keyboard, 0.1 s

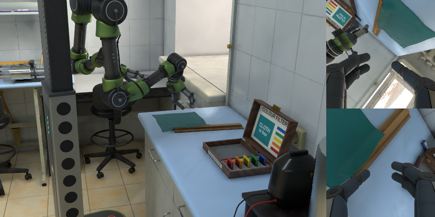R 123 618 1797, 49 87 -2, 76 -44 -48, 40, tips 0 -29 146, 12 28 147, -12 28 147. L -111 526 1902, 89 45 2, -31 58 76, 39, tips 0 29 145, 12 -28 146, -12 -27 146. Base. Camera 759, 0 33 94, 100 -1 0

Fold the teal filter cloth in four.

R> d7 f2 w11 i1 e3 j1 L> d13 f15 w2 k7 q5 j1
